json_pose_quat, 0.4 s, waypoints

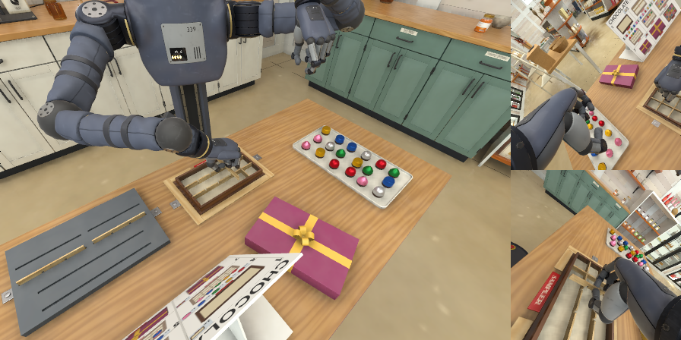R 489 33 19, -4 11 -99, -29 95 12, 0, tips 18 38 106, 20 53 107, 7 43 67, -10 41 60, -21 40 54. L 452 246 264, 0 0 -100, -100 0 0, 22, tips 16 -21 106, 17 -73 108, 6 -44 74, -10 -40 66, -22 -39 60. Base. Camera 966 -67 515, -64 26 -72, 33 94 4
{"right": {"position": [0.489, 0.033, 0.019], "rotation": [0.010, 0.148, -0.987, -0.059], "gripper": 0.000, "thumb": [0.018, 0.038, 0.106], "index": [0.020, 0.053, 0.107], "middle": [0.007, 0.043, 0.067], "ring": [-0.010, 0.041, 0.060], "little": [-0.021, 0.040, 0.054]}, "left": {"position": [0.452, 0.246, 0.264], "rotation": [0.000, 0.707, -0.707, 0.000], "gripper": 0.022, "thumb": [0.016, -0.021, 0.106], "index": [0.017, -0.073, 0.108], "middle": [0.006, -0.044, 0.074], "ring": [-0.010, -0.040, 0.066], "little": [-0.022, -0.039, 0.060]}, "base": [0.000, 0.000, 0.000]}

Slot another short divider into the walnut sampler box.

{"right": {"position": [0.492, 0.034, 0.016], "rotation": [-0.025, 0.150, -0.987, -0.060], "thumb": [0.018, 0.039, 0.105], "index": [0.020, 0.051, 0.106], "ring": [-0.010, 0.041, 0.059]}, "left": {"gripper": 0.023, "index": [0.017, -0.073, 0.107], "little": [-0.021, -0.039, 0.060]}}
